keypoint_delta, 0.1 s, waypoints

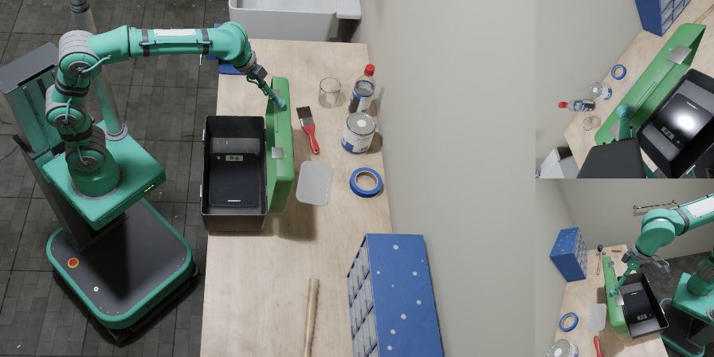R 114 1306 1109, 52 86 1, -57 35 -74, 40. Camera 1641, 5 84 54, 100 -6 0

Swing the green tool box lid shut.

R439511500479512470525484530
